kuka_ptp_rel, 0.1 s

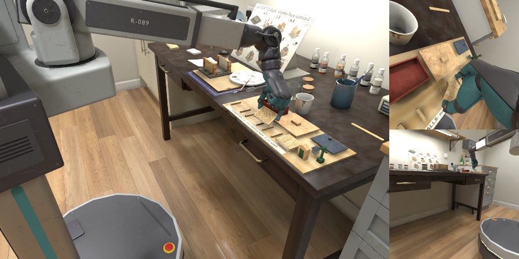R joints 25 77 116 -28 -77 64, 545 -316 817, -23 20 -95, 2 -98 -21, 33, tips 15 9 122, 15 82 123, 7 32 73, -8 28 67, -17 31 58. Torso joints 667. Base. Camera -150 -777 1267, 53 65 -54, 77 -64 -2

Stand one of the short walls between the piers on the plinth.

PTP_REL {A1 0.99, A2 -0.05, A3 -19.7, A4 5.53, A5 5.46, A6 -4.95}
GRIP(18.4)
SET_ring({ring_x 0.1, ring_y 0.3, ring_z -1.3})
SET_little({little_x -0.4, little_y -0.3, little_z -1.2})
